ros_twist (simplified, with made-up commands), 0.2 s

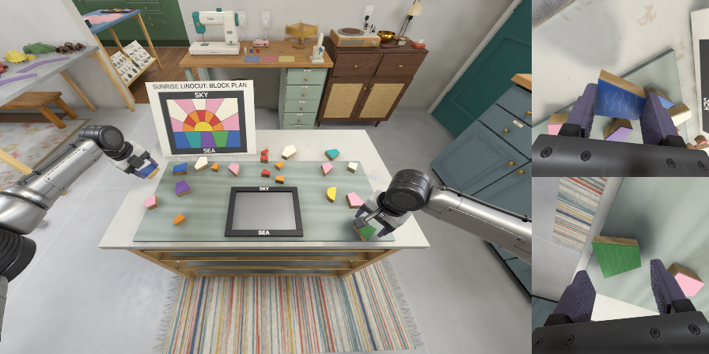R 463 -324 808, 0 1 -100, 80 61 0, 66. L 671 444 820, 19 -14 -97, 78 -58 23, 52. Base. Head 0 52. Camera 235 0 1318, 62 0 -78, 0 -100 0

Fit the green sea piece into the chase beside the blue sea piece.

right_twist: {linear: {x: 0.000, y: 0.000, z: 0.000}, angular: {x: 0.00, y: 0.00, z: 0.00}}
right_gripper: {position: 0.066}
left_twist: {linear: {x: -0.052, y: -0.148, z: 0.053}, angular: {x: 0.01, y: 0.12, z: 0.25}}
left_gripper: {position: 0.046}
cmd_vel: {linear: {x: 0.000, y: 0.000}, angular: {z: 0.00}}
head: {pan: 0.00, tilt: 0.00}
